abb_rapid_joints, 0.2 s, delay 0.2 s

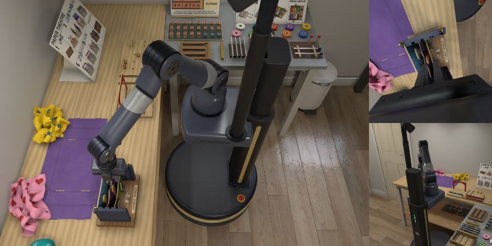R joints -50 48 72 -1 59 -43, 406 402 186, 2 0 -100, -100 -5 -2, 16. Torso joints 579. Base. Camera 104 876 1293, 4 -56 -83, -100 -7 0
MoveAbsJ [-49.5,47.6,72.1,-0.8,59.4,-43.0], vmax, fine, tool0;
g_MoveTo 16.1;
Set_torso [579.5];
Set_base [0.0,0.0,0.0];

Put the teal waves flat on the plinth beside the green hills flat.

MoveAbsJ [-40.5,36.3,91.1,-0.8,52.0,-51.9], vmax, fine, tool0;
Set_base [0.0,-0.2,0.0];
